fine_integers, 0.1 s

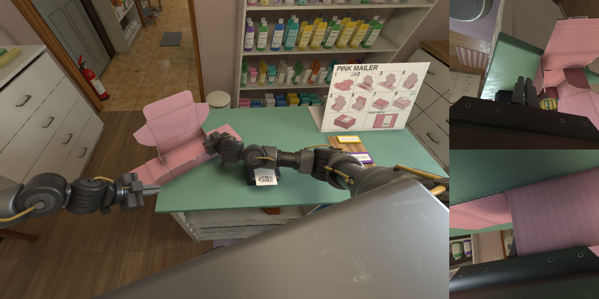R 615 -116 47, 81 22 -54, -26 97 0, 3. L 433 127 67, 20 -63 -75, 98 7 20, 4. Base. Camera 119 -23 659, 55 -19 -81, -32 -95 0
61483,-11647,4688,-2815,21311,1515,255,43328,12685,6686,17454,17396,-4348,400,0,0,0

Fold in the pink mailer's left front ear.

61507,-11646,4654,-2809,21321,1526,0,43865,12488,3733,15882,19464,-5254,700,12,0,-3
